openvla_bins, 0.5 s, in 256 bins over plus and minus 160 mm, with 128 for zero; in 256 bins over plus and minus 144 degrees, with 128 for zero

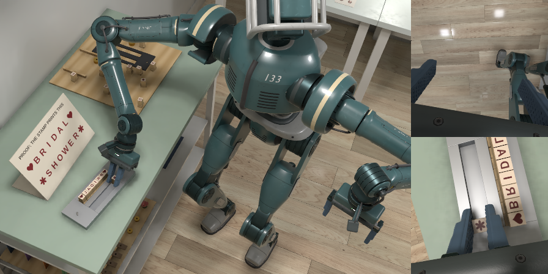R -297 141 1669, -31 86 40, -85 -44 30, 17. L 359 222 1311, -5 61 79, -78 -52 35, 110. Base. Camera 1456, 5 -61 -79

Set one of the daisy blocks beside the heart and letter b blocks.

128 128 128 128 128 128 70 128 128 128 128 128 128 255 128 128 128
